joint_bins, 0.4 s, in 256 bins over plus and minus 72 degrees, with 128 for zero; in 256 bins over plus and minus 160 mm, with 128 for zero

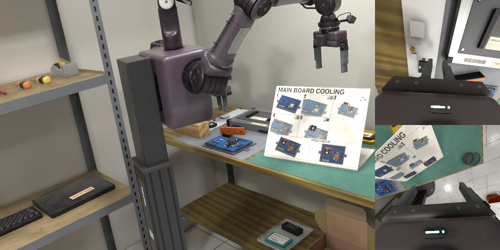R joints -18 146 24 91 -81 52 117, 471 -348 390, 0 0 -100, 0 -100 0, 110. L joints 109 74 -122 94 -76 4 -51, 444 444 91, 0 0 -100, 34 -94 0, 25. Torso joints 723. Base. Camera -500 -1446 717, 34 89 -31, 90 -40 -15

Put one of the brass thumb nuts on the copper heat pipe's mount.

128 128 128 128 128 128 128 255 126 135 122 111 134 131 106 57 128 128 128 128
